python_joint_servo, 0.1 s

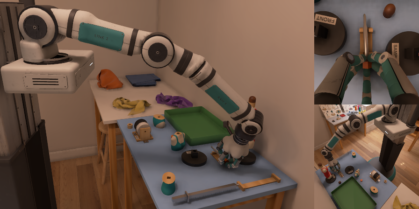R joints 4 94 37 29 62 17, 709 64 26, -13 44 -89, 76 -53 -37, 18, tips 0 -15 147, 15 -5 147, 11 15 147, -10 14 147, -15 -5 147. Torso joints 833. Base. Camera 370 -829 615, 5 93 -36, 100 -4 2
arm.servo_j([0.069, 1.637, 0.652, 0.505, 1.082, 0.304])
arm.gripper.move(0.018)
arm.move_thumb(0.000, -0.015, 0.147)
arm.move_index(0.015, -0.005, 0.147)
arm.move_middle(0.011, 0.015, 0.147)
arm.move_ring(-0.010, 0.014, 0.147)
arm.move_little(-0.015, -0.005, 0.147)
torso.move(0.833)
base.move(0.000, 0.000, 0.000)

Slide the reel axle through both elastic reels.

arm.servo_j([0.068, 1.638, 0.650, 0.505, 1.082, 0.305])
arm.gripper.move(0.003)
arm.move_thumb(0.000, -0.007, 0.143)
arm.move_index(0.006, -0.002, 0.142)
arm.move_middle(0.004, 0.006, 0.141)
arm.move_ring(-0.004, 0.006, 0.142)
arm.move_little(-0.006, -0.001, 0.141)
